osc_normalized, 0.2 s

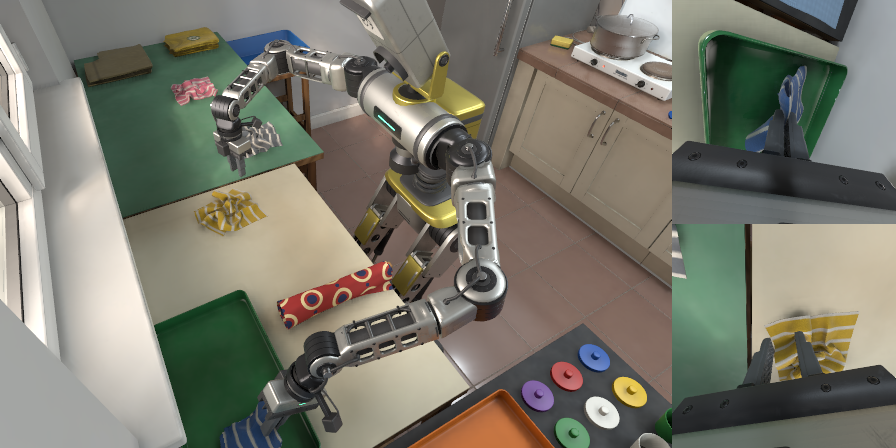R 417 -318 98, 0 0 -100, -35 94 0, 29. L 615 416 74, 57 1 -82, 82 1 57, 3. Base. Camera 645 728 919, -33 -61 -72, -88 47 0

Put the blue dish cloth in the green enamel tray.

[0.000, 0.000, 0.000, 0.000, 0.000, 0.000, 0.48, -0.065, 0.015, -0.096, 0.004, 0.026, 0.003, 0.90, 0.000, 0.000, 0.000]
